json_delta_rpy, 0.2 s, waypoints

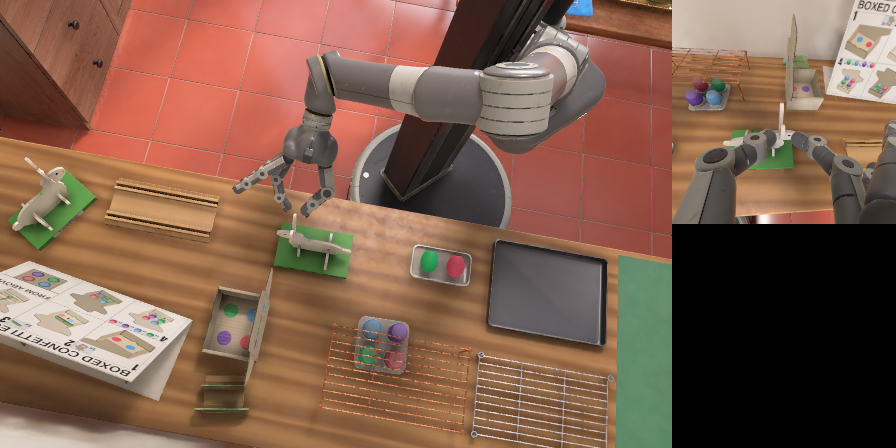R -21 -569 207, 49 -59 -64, -75 -66 3, 19, tips 0 -22 176, 30 125 157, 0 20 178, -30 122 159. Base. Camera 303 -770 1315, -21 21 -96, 57 82 6

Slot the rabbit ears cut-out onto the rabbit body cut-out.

{"arm": {"position": {"x": -67.8, "y": -9.4, "z": 22.3}, "rotation": {"roll": 10.5, "pitch": 8.4, "yaw": 1.2}, "thumb": {"thumb_x": 0.0, "thumb_y": 0.4, "thumb_z": 0.2}, "index": {"index_x": 0.0, "index_y": 0.3, "index_z": -0.5}, "middle": {"middle_x": 0.0, "middle_y": -0.4, "middle_z": 0.0}, "ring": {"ring_x": 0.0, "ring_y": 3.9, "ring_z": -3.9}}, "base": {"forward": 0.0, "left": 0.0, "turn_left": 0.1}}
